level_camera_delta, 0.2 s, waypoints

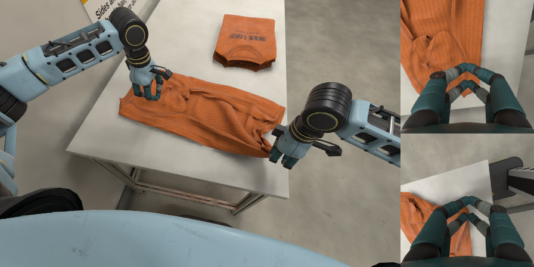R 222 480 201, 0 100 1, -44 1 -90, 0, tips 19 -1 131, 19 8 132, -19 8 132, -19 -6 132. L -160 463 410, 0 100 0, -39 0 -92, 0, tips 18 5 130, 19 -5 131, -19 -3 131, -19 6 131. Base. Head 12 60. Camera 1399, 0 87 49, 100 0 0

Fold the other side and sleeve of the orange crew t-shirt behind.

R487514480500504500500t500521487i500466477m500465477r500535476 L500500500500500500501t500482489i500531479m500529479r500470480 B500500500 E500500
